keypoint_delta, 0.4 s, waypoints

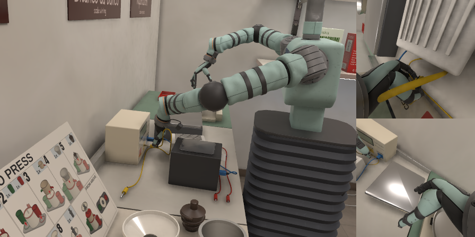R 149 333 1555, 25 93 -28, -92 32 22, 76, tips 13 -6 104, 18 81 107, 3 84 105. L -55 540 1224, -38 87 -31, -10 -37 -92, 3, tips 15 -28 90, 17 -49 92, 6 -38 52. Base. Camera 574, 3 31 95, 100 -8 0

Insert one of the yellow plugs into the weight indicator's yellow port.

R500500500496501501504499499t500501500i500503498m500500500 L493501502500502504499498495t501486493i501514492m500500500 B500500500
